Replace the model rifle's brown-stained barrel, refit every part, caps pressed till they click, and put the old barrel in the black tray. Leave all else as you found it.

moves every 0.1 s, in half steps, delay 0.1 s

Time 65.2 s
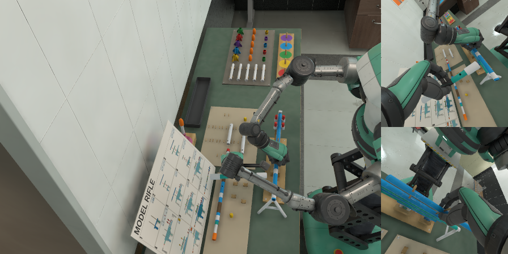C547 R551808475501600500597499477011t515534624i524560625m507560625r490540561l480535559e579746536 L510779441500600499492499400011t515469624i523442625m506443626r491460561l480462557e575764395

R502532500
R500516500
hold
R500502500
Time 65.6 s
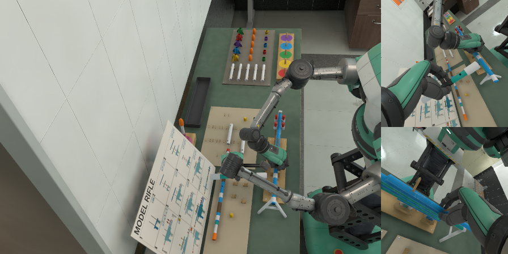C547 R551814475501600499597499477011t515534624i524560625m507560625r490540561l480535559e579750536 L510779441500600499492499400011t515469624i523442625m506443626r491460561l480462557e575764395

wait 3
Rt500507498i499497499m500496498l500500501
R502500500t501500500i500499500m500499500l500501500
Rt500499500i500501500m500501500l501500500
R500494500t500499500i500502500m500502500l501500500
R500472500t500499500i500503500m500503500
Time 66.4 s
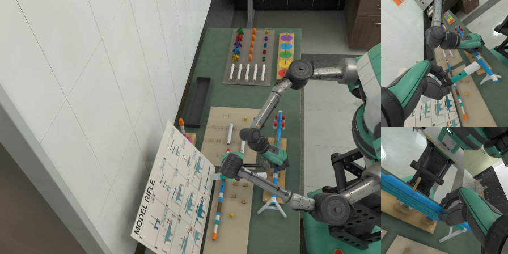C547 R551814475500600499597499477014t515531625i524561626m507561625r490540561l480536559e579750537 L510779441500600499492499400011t515469624i523442625m506443626r491460561l480462557e575764395

R500446500t500498500i500503500m500503500
R500416502t500492500i500508500m500508500r500500502l500501500
R499400504500498500500t500490500i500509500m500509500
R493414513500482500500t500493500r500500503l500502500e505478489
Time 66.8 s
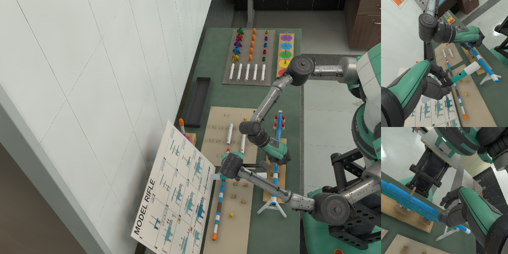C547 R551802475500600499597500478025t515527625i524567625m507567625r490540562l480536559e579746537 L510779441500600499492499400011t515469624i523442625m506443626r491460561l480462557e575764395

R486444523500464498500e500506475
R480474530502446499500m499501500r500500502l500501500e499516461
R478490532502434500500r500500502l500501500e509478447
R478498532502426500500e524438432 Le500500500
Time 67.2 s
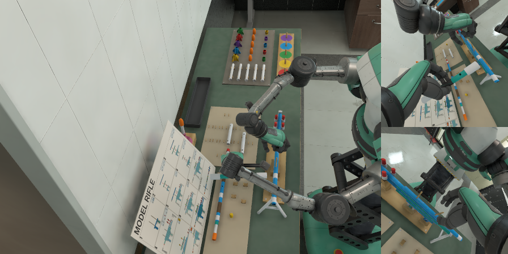C547 R548791480501600499600499505035t515522625i524572626m506572625r490540565l479538559e580744533 L510779441500600499492499400011t515469624i523442625m506443626r491460561l480462557e575764395

R478496532501426502500l500501501e533428432
R478494534501428502500e530444443
R477498536500428500500e517470473
R477502536500428500500e505486505
